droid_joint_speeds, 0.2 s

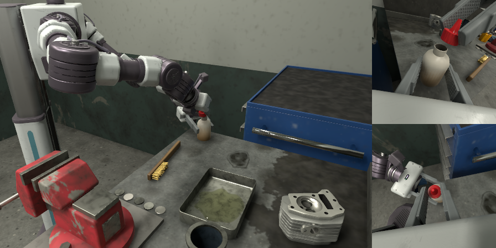R joints 74 82 -87 110 -32 10 -108, 525 -323 970, 53 56 -64, 73 -69 0, 28. L joints 45 -8 -60 59 -29 1 -150, 531 -327 900, 19 -95 -24, -98 -19 -1, 50. Torso joints 734. Camera 240 -1188 1358, 22 87 -43, 97 -25 0

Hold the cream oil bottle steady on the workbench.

[-0.23, 0.03, -0.08, -0.04, 0.54, 0.09, -0.12, 1.00, 0.00, 0.00, 0.00, 0.00, 0.00, 0.00, 0.00, 0.61, 0.000]
